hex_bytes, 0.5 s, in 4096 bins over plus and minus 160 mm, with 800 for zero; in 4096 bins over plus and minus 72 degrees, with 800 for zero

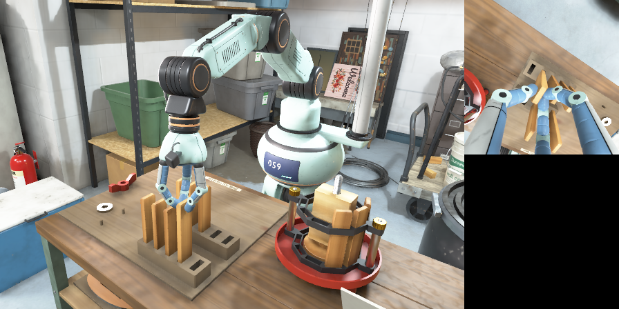R -86 368 599, -1 99 -16, -82 8 57, 7, tips 0 -16 146, 6 7 143, -6 7 144. Base. Camera 549, 2 39 92, 100 -4 0

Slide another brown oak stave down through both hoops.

6B948639B83479B545FFF800800800800800800800800800800800800
